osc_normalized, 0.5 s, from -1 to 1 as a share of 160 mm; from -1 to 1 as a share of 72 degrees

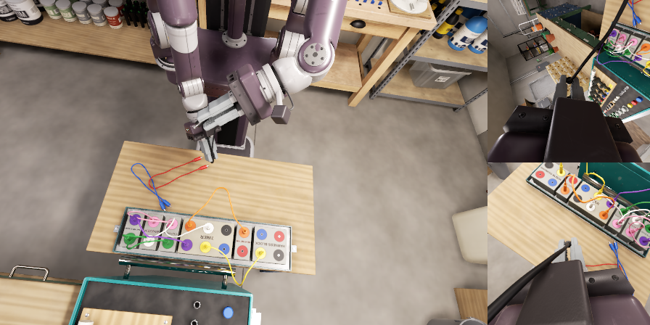R 369 -28 172, 60 33 -73, 64 -74 19, 11. L 433 -24 469, 37 -81 -45, 30 56 -77, 11. Base. Camera 706 28 873, -42 6 -90, -8 99 11

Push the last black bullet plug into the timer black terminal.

[0.388, 0.215, 0.218, -0.021, -0.447, -0.027, 1.00, 0.156, 0.414, -0.324, -0.007, 0.238, 0.194, 0.99, 0.000, 0.000, 0.000]
